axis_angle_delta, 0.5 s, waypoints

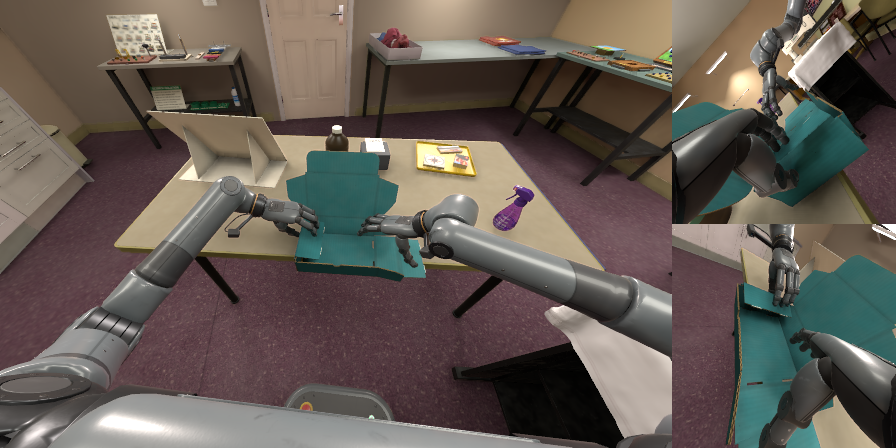R 500 -97 790, -3 6 -100, 58 81 3, 96, tips 17 -36 107, 32 130 107, 6 131 108, -21 131 104. L 539 145 790, 15 -39 -91, 0 92 -39, 41, tips 17 -23 123, 27 -81 125, 6 -80 125, -15 -73 121. Base. Head 6 49. Camera 125 7 1308, 66 6 -75, 10 -100 0

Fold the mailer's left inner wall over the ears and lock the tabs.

right position: -0.5 -1.4 0.2; rotation: 0.03 -0.01 -1.00 20.4; thumb: 0.0 -0.1 0.0; index: 0.0 0.0 0.0; middle: 0.0 0.0 0.0; ring: 0.0 -0.1 0.1
left position: 0.1 0.3 -1.0; rotation: 0.93 0.30 0.22 1.4; gripper: 2.6; thumb: 0.0 0.0 0.0; index: 0.0 0.7 0.0; middle: 0.0 0.5 0.0; ring: -0.1 -0.1 0.0
base: 0.0 0.0 0.0
head: -0.1 0.0
